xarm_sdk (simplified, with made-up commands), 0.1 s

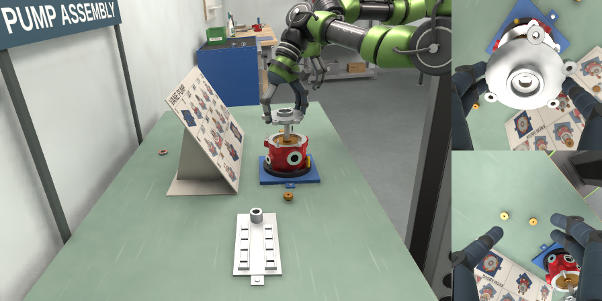R 286 -203 1037, 0 0 -100, -80 59 0, 60, tips 0 -39 145, 12 38 146, -12 38 147. L 353 55 1020, 0 0 -100, 75 66 0, 90, tips 0 52 145, 12 -55 147, -12 -54 146. Base. Camera 328 933 1319, 20 -89 -41, -98 -18 -9
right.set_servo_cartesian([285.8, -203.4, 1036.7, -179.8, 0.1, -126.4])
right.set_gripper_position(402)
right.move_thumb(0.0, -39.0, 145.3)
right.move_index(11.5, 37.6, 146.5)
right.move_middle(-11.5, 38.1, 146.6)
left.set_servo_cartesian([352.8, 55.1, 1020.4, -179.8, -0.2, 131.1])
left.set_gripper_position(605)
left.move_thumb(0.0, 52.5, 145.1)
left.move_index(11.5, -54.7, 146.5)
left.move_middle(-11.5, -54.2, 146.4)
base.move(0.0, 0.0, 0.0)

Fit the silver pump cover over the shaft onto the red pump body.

right.set_servo_cartesian([285.4, -202.9, 1036.9, -179.7, 0.1, -126.4])
right.set_gripper_position(406)
right.move_thumb(0.0, -38.8, 145.6)
right.move_index(11.5, 38.5, 146.8)
right.move_middle(-11.5, 38.5, 147.0)
left.set_servo_cartesian([348.0, 62.4, 1011.1, -179.8, -0.2, 131.1])
left.set_gripper_position(508)
left.move_thumb(0.0, 18.9, 141.0)
left.move_index(11.5, -25.2, 145.1)
left.move_middle(-11.5, -26.0, 144.9)
base.move(0.1, 0.0, 0.0)
